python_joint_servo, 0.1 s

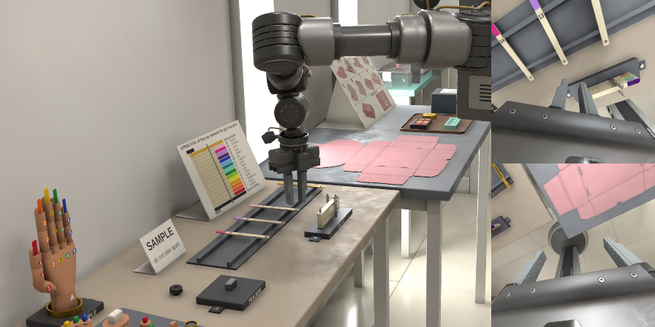R joints 139 17 -124 139 -46 20 -155, 356 -150 296, 0 0 -100, 0 -100 0, 110. L joints 98 47 -121 114 -65 -5 -50, 450 334 84, 0 0 -100, -42 -91 0, 21. Torso joints 765. Camera -532 1737 665, 60 -75 -28, -79 -61 -6
right.servo_j([2.430, 0.304, -2.158, 2.419, -0.794, 0.355, -2.703])
right.gripper.move(0.110)
left.servo_j([1.703, 0.817, -2.111, 1.993, -1.127, -0.089, -0.873])
left.gripper.move(0.021)
torso.move(0.765)

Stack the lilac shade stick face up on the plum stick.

left.servo_j([1.639, 0.802, -2.082, 1.861, -1.112, -0.077, -0.636])
